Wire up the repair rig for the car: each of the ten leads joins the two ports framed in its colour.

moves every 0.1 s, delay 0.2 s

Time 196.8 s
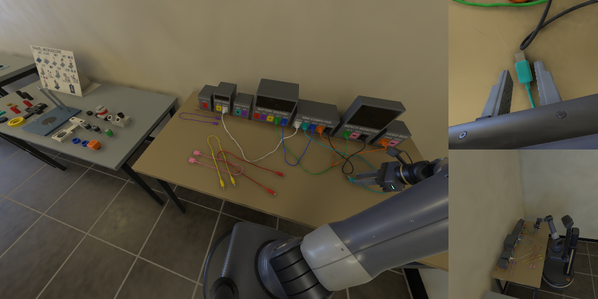C552 R638645321463587533567500574030e597547272

hold
hold
R499499499501500500470
hold
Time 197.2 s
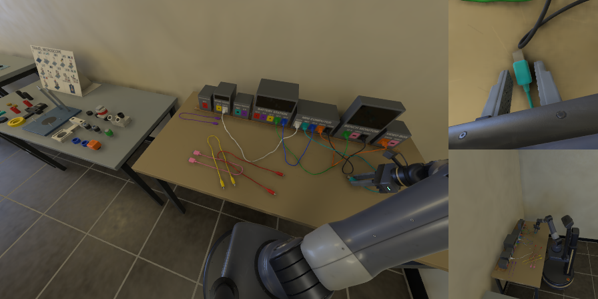C552 R638647321463587534567500574030e598547272

R500500500500500500500
R500500500
hold
hold
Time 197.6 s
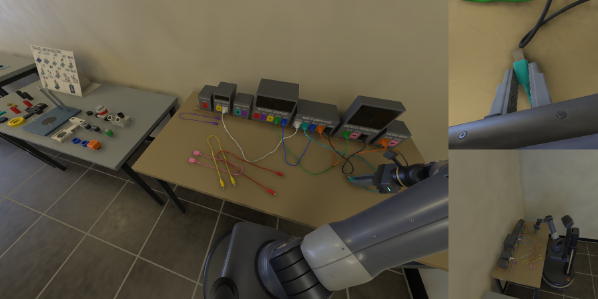C552 R638647321463586534567500574016e598547272

R499499500
R499494500
R500487500
R500480500
R500477499
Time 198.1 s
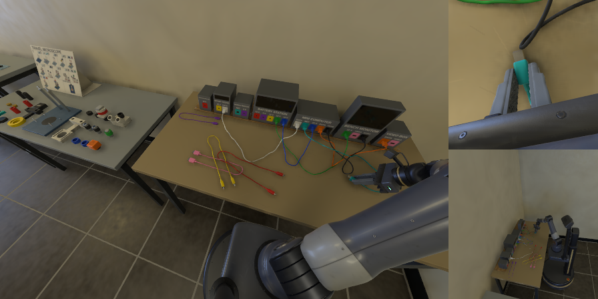C552 R638643321463587534567500574016e597546271

R499484499
hold
R500499500
hold
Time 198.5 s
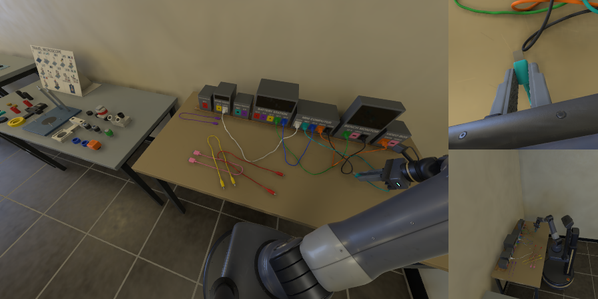C552 R638638321463587534567500574016e594544270

R499498500
R498492500
R496484502500501500500
R486479508500502500500
R473478514500504500500
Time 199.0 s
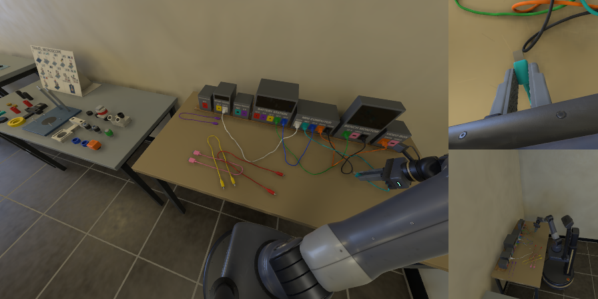C552 R637634321463587534568500574016e592543270

R461483521500507500500
R453489526500511500500
R449495528500512500500
R449498528500513500500
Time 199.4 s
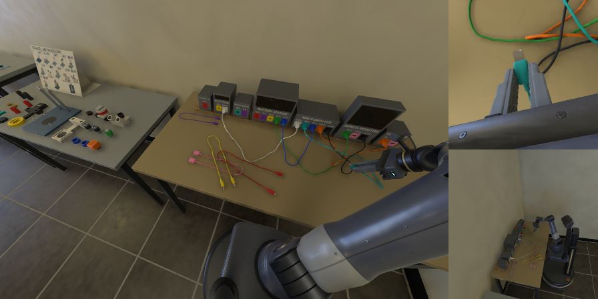C552 R621627330467587538575500566016e579535269

R449499528500513500500
R449499528501513500500
R449500528501513500500
R450500527500513500500
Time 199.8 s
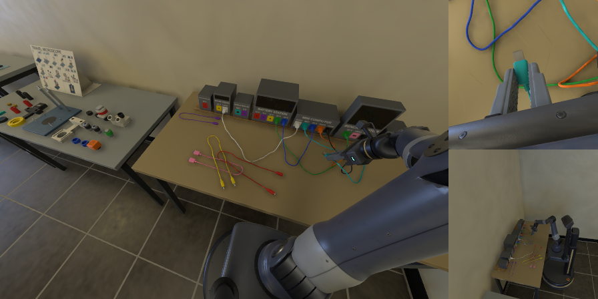C552 R602627341474587542585500552016e565530267

R450499527500513500500
R449499528501513500500
R450499528501513500500
R450499528501513500500
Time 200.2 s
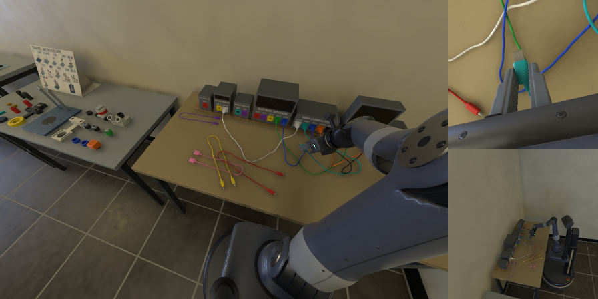C552 R580627353483587547594500534016e555529266

R450499528501513500500
R450499528501513501500
R451499527500513501500
R451500527500513501500
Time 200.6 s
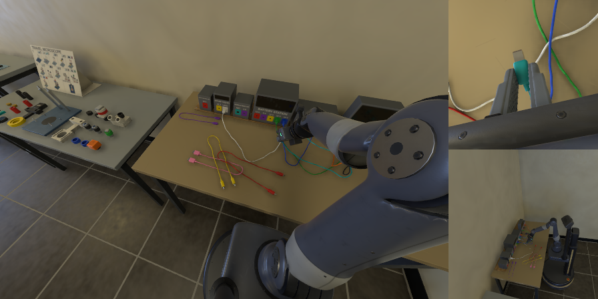C552 R555627367494586550599499512016e549529269

R449500528501514500500
R450500528501514500500
R452501529501514501500
R455503532501513501500
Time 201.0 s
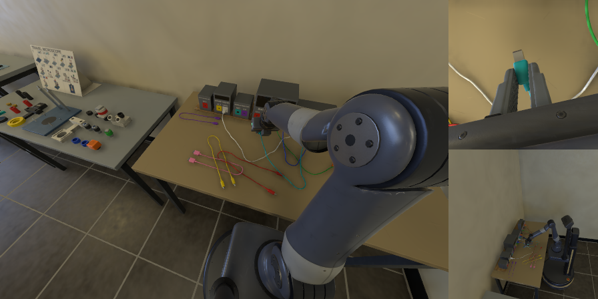C552 R536627378504586550600499495016e541532279

R463507538500512501500
R475512543500511500500
R492515543501508500500
R506516539501504500500
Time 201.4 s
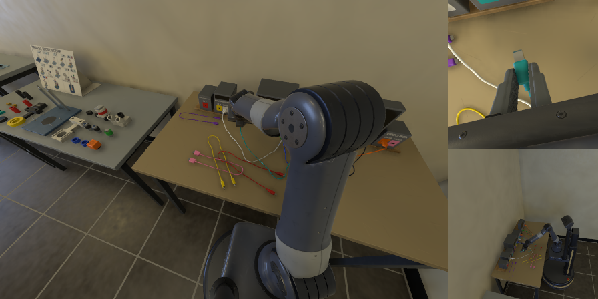C552 R518630393512587549597499476016e531542296

R511511530501502501500
R508507520
R504502509
R502500502
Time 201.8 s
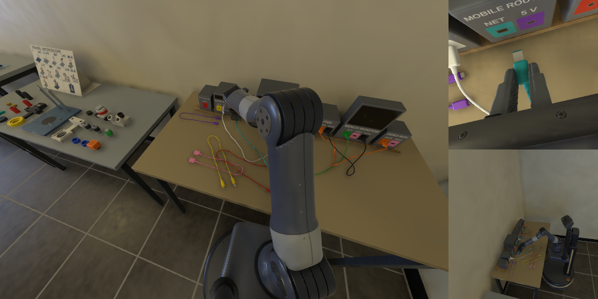C552 R519636409515586548595500470016e530551307

hold
hold
hold
R501498499
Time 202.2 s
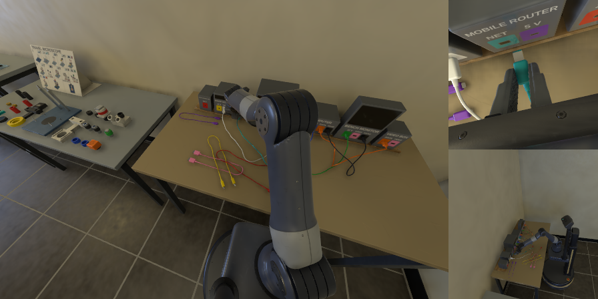C552 R520636410515586548595500470016e530551307

R502498498
hold
hold
hold
R498499503
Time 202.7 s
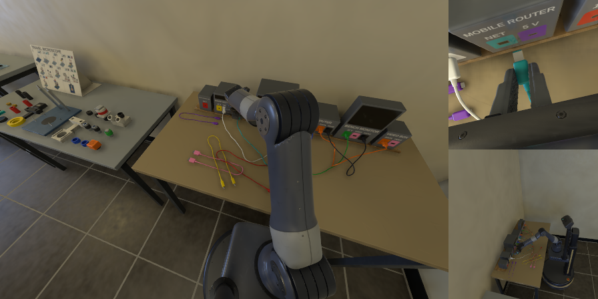C552 R520636410515586548595500470016e530551307

R495499506499501500500
R494499507
R494499507500501500500
R498499505500501501500
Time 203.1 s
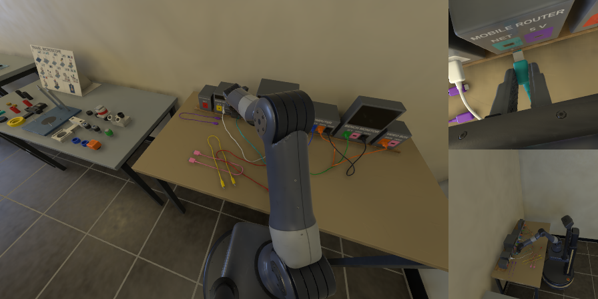C552 R518636412516587547595499469016e529553309

R501498504
R502498503
R502500505
R504500509
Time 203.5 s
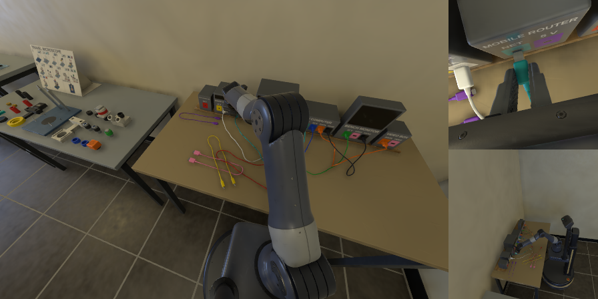C552 R518636415516587547595500468016e528555311

R505500513501500499500
R505500512
R505501512503500500500
R504501511
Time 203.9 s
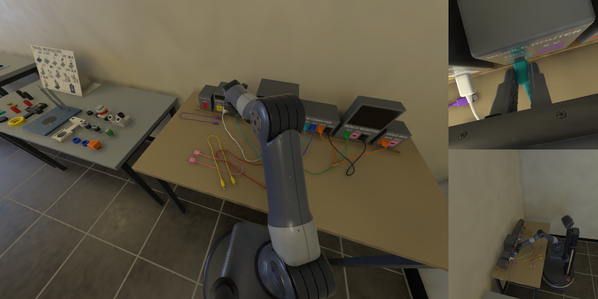C552 R519636418517587546595499468016e529557314

R503500508
R502500505502500500500
R501500502501500500500
R501500500
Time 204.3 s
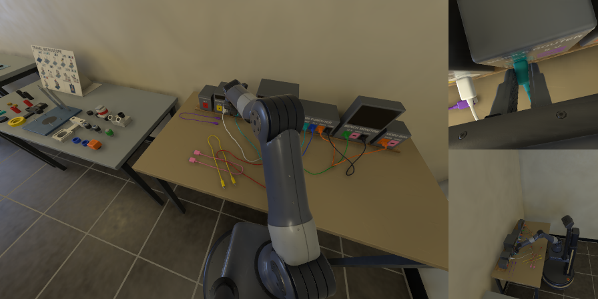C552 R519636418516587547595500468016e529557314

R501500499
R501500499
hold
R501500499500500500500
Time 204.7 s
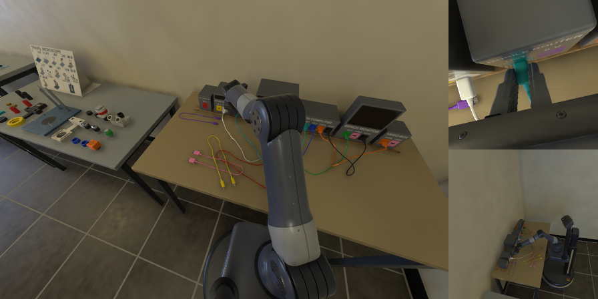C552 R518636418516587547595500468016e529557313

hold
hold
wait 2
R500500499500500500510
R500500499500500500509
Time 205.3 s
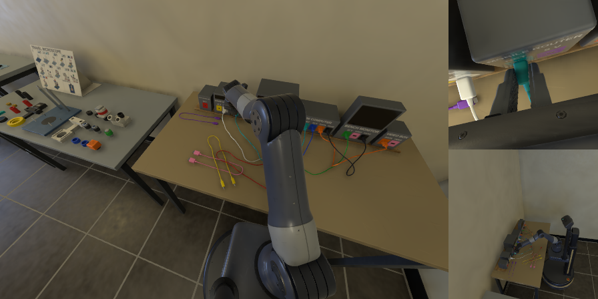C552 R518636418516587547595500468016e529557313

R501499499
hold
R501497498
R499492495
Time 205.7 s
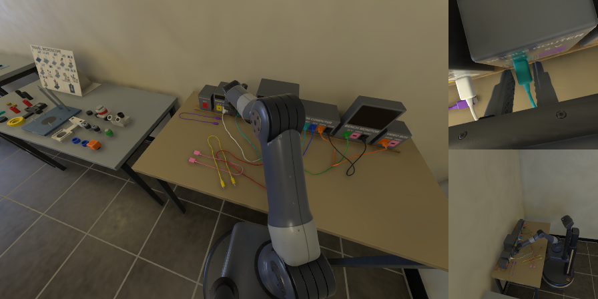C552 R519636418516587547595500468025e529557313

R497486489
R495481481
R493481475
R493485475
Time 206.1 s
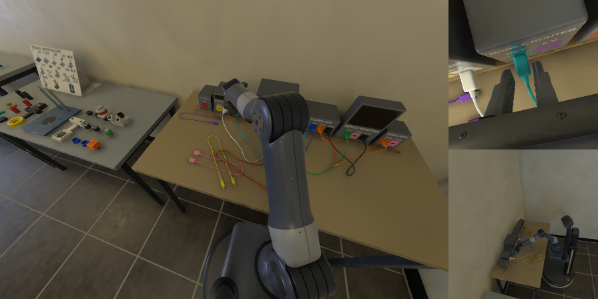C552 R517631413516587547595500468025e529552309

R495490480
R498495489
hold
hold
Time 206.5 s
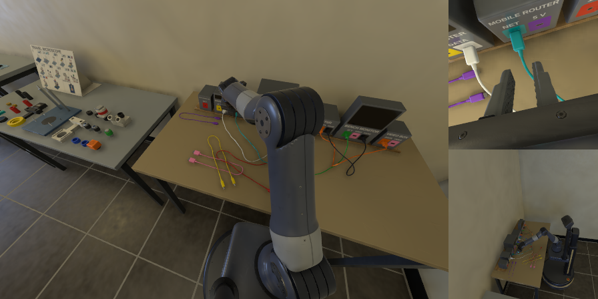C552 R515627405516587547595500468025e529547302

hold
B500501500
B500508500
B500521500
B499535500
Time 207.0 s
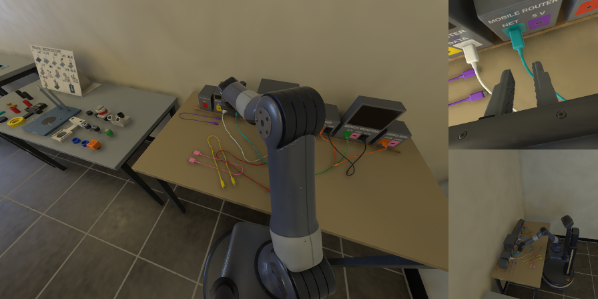C552 R515627405516587547595500468025e527547303

B499547500
B499554500
B499558500
B499559500
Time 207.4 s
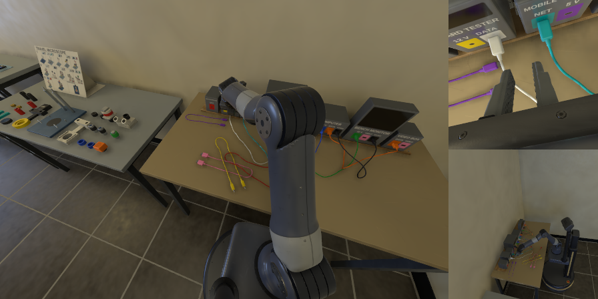C552 R515627405516587547595500468025e528547302

B499554500
B500545500
B500535500
B500521501
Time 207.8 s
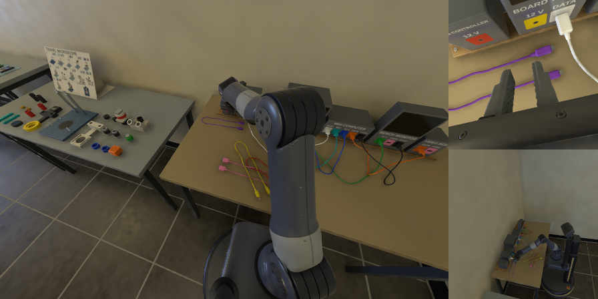C552 R515627405516587547595499468025e529547302

hold
hold
hold
hold
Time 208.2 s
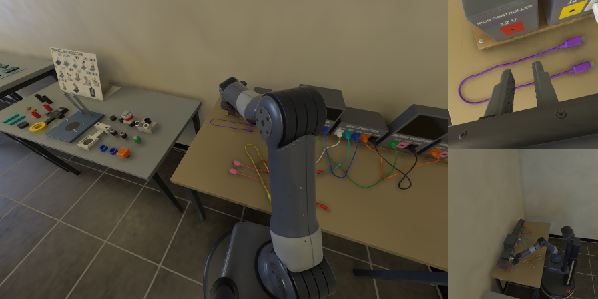C552 R515627405516587547595500468025e529547302

hold
R500499499
hold
hold
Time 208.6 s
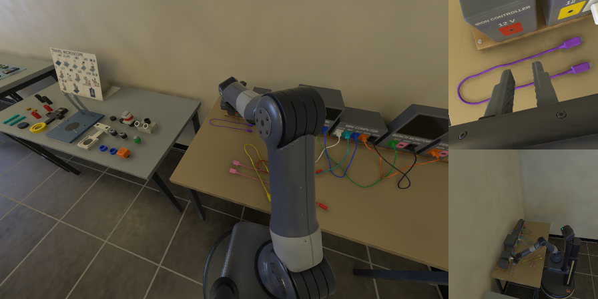C552 R515627405516587547595500468025e528547302

R504501498500503500503
R507503496500507500500
R509504496500513500500
R509503496501518500500
R510503495501523500500
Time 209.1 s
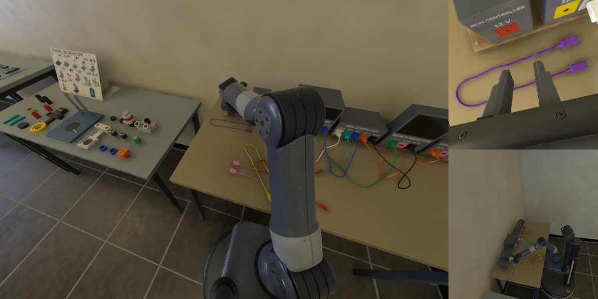C552 R517628404521587545591500458028e528548303

R510503494500527500500
R511504494500529500500
R511504494501528500500
R511504493501529500500
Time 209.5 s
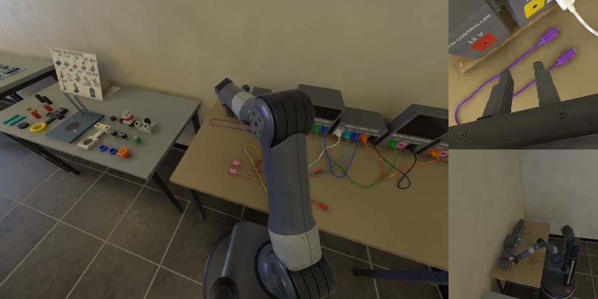C552 R521630402536587534568500427028e525552307

R510505493500529500500
R510505493500529500500
R510504493500528500500
R509504492500528500500
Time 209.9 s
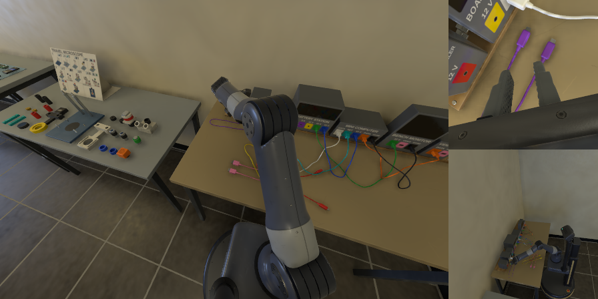C552 R525632400546587518536500407028e523559313

R509505493500528500500
R508505493500526499500
R506504494500521499500
R507504495500514500500
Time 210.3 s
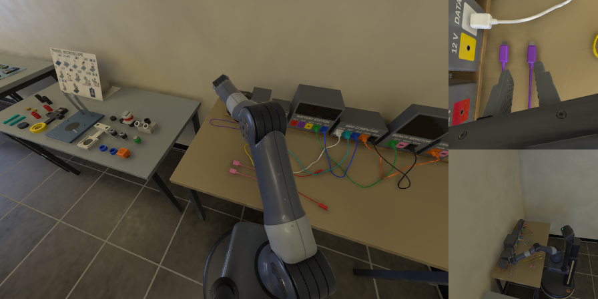C552 R528635397550587497495500400028e523569321

R508505495500509500500
R506504496
hold
hold
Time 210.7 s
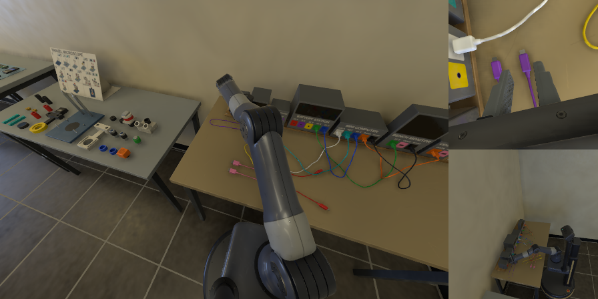C552 R531637396549586487475500403028e525572323

hold
R505507499501500501500
R509515499
R508518498
R504516498
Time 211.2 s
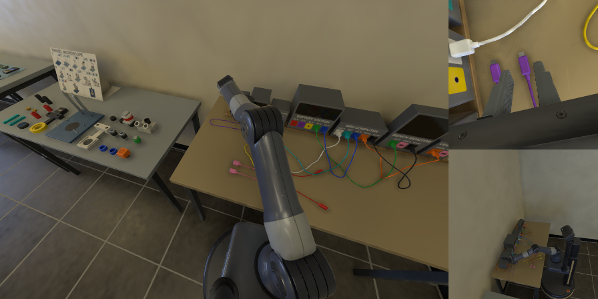C552 R533641396548587488475500403028e526571323

R502512498
R501507499
R500504499
hold
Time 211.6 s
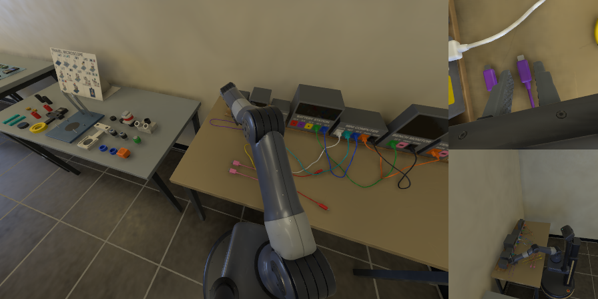C552 R534646395548587488475500403028e526573324

hold
R501499499500501500472
hold
R501499499500500500500
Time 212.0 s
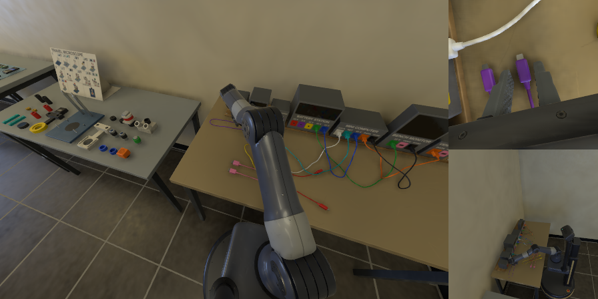C552 R534647395548587488475500403024e526573324

hold
R500498499
R500493497
R499486495
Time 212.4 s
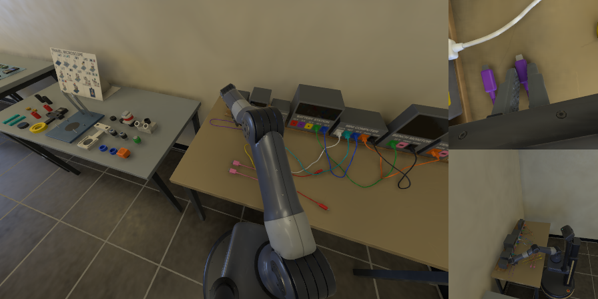C552 R534647395548587487475500403013e526573324

R499479493
R498477492
R499484494
hold
